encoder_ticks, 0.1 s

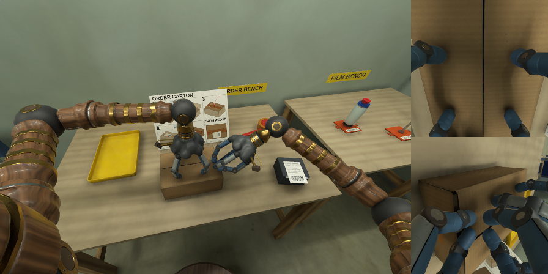R joints 47 59 -85 110 101 -72 -8, 551 31 134, -26 72 -64, 51 67 54, 21, tips 0 -20 179, 20 0 179, 0 20 179, -19 -1 178. L joints 49 85 -94 126 82 -90 -37, 542 153 126, 1 0 -100, 42 91 0, 119, tips 0 69 179, 73 0 179, 0 -69 179, -70 0 179. Torso joints 263. Base. Head 9 45. Camera 116 14 730, 70 12 -71, 16 -99 0
2584,2725,1082,3297,3202,1224,1951,21,0,-20,179,20,0,179,0,20,179,-19,-1,178,2603,3009,979,3482,2985,1027,1622,119,0,69,179,73,0,179,0,-69,179,-70,0,179,263,0,0,2048,2154,2556

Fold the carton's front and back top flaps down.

2584,2724,1081,3297,3202,1224,1951,21,0,-20,179,20,0,179,0,20,179,-22,-2,180,2600,3009,978,3477,2988,1026,1618,120,0,69,179,73,0,180,0,-69,179,-75,-1,179,262,0,0,2048,2155,2556
